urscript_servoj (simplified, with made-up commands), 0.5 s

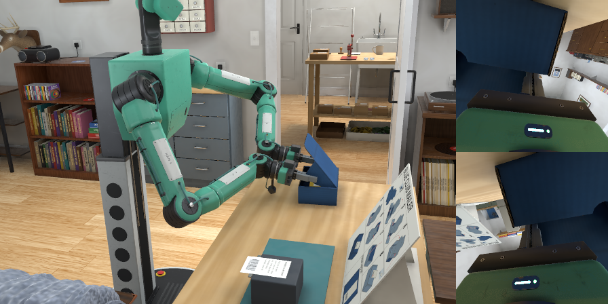R joints 27 21 -59 103 -42 -67 79, 648 -82 925, 98 -8 -16, 9 100 3, 2. L joints 68 30 -111 104 -22 -80 114, 658 98 925, 99 -2 -17, 2 100 -2, 2. Torso joints 698. Base. Camera 686 -1646 1563, -20 92 -32, 98 20 -4
right: servoj([0.4654, 0.3747, -1.0330, 1.8029, -0.7399, -1.1748, 1.3736])
right: rq_move(250)
left: servoj([1.1951, 0.5194, -1.9355, 1.8206, -0.3898, -1.3961, 1.9896])
left: rq_move(250)
set_torso([0.698])
set_base([0.000, 0.000, 0.0000])

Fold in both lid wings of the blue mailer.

right: servoj([0.4610, 0.3715, -1.0433, 1.7855, -0.7799, -1.1757, 1.3873])
right: rq_move(255)
left: servoj([1.1805, 0.5137, -1.9443, 1.8079, -0.4324, -1.4087, 2.0095])
left: rq_move(199)
set_base([0.000, 0.000, 0.0002])
